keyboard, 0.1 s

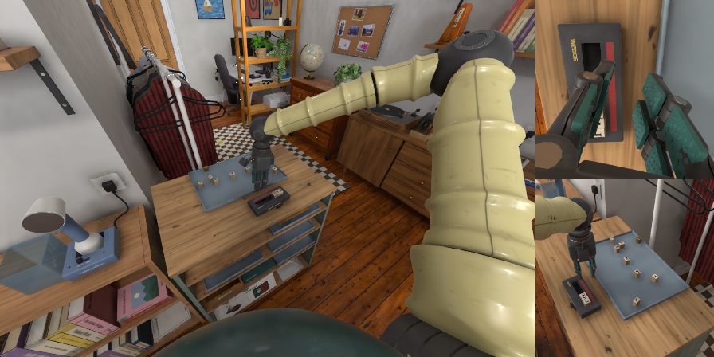R -34 512 565, -7 100 -1, -29 -1 96, 31. Camera 613, 0 66 75, 100 0 0

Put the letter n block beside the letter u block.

> a22 r1 w7 e9 j1
